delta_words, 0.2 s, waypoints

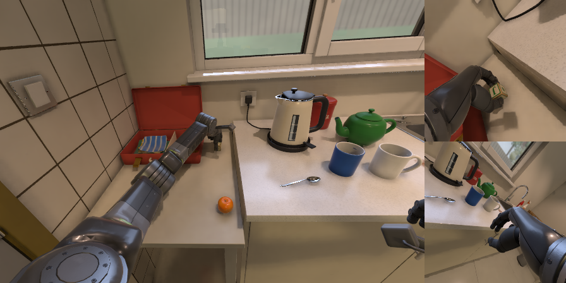R 364 331 184, 25 91 34, 54 -42 73, 20, tips 15 29 124, 23 64 125, 6 65 125, -10 40 66, -21 39 60. L -1 489 741, 2 100 8, -22 9 -97, 30, tips 15 -23 124, 23 -68 125, 7 -68 125, -9 -41 58, -21 -40 52. Base. Head 43 28. Camera 1353, -3 53 85, 100 6 0

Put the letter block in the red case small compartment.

R right 0 close 1t500500500i500500500m500500500r500500500l500500500 L up 9 away 1 close 15t501489498i499505499m500506498r499499498l500500500 B500500500 E500500
